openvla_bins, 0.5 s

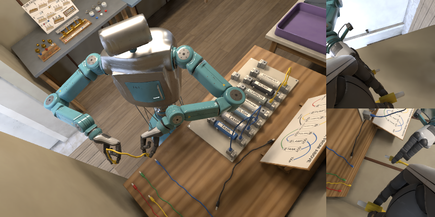R -222 241 863, 17 99 2, 98 -17 -13, 3, tips 15 34 123, 16 59 125, 6 45 62. L -68 207 849, -11 99 8, 95 13 -29, 3, tips 15 -34 124, 17 -59 125, 6 -45 63. Base. Camera 1147, -20 -46 -87

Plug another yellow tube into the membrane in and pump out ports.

128 128 128 128 128 128 0 129 128 129 128 126 128 128 128 128 128 127 128 128 128 128 0 129 128 128 128 128 128 128 128 128 128 128 128
